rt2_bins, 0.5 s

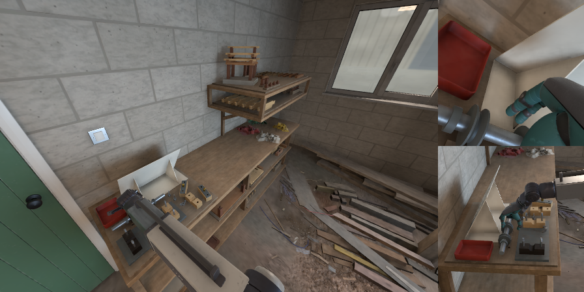R 754 136 916, 1 -3 -100, 99 -13 1, 66, tips 15 7 122, 24 88 123, 6 88 123, -9 31 78, -18 32 70. Base. Camera 24 116 1684, 66 -53 -53, -62 -78 0

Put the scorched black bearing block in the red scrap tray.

0 94 148 144 130 128 57 72 128 128 128 128 128 128 128 128 128 128 128 128 128 128 128 128 128 128
